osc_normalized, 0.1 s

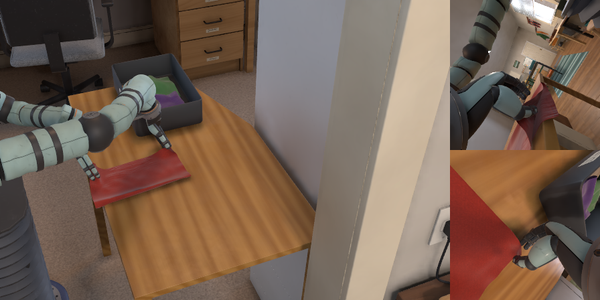R 612 33 832, 32 -59 -74, 14 81 -58, 24, tips 13 21 104, 18 57 105, 4 58 105. L 385 -17 830, 29 -61 -74, 13 79 -60, 25, tips 13 -21 104, 18 -58 105, 3 -58 105. Base. Camera 282 -1249 1877, 29 72 -63, 93 -37 0

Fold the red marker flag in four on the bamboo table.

[-0.004, 0.017, 0.023, 0.026, 0.002, 0.014, 0.38, 0.000, 0.000, 0.000, 0.000, 0.000, 0.000, 0.000, 0.000, 0.000, -0.006, 0.034, 0.007, 0.000, 0.000, 0.000, 0.32, 0.000, 0.000, 0.000, 0.000, 0.000, 0.000, 0.000, 0.000, 0.000, 0.000, 0.000, 0.000]
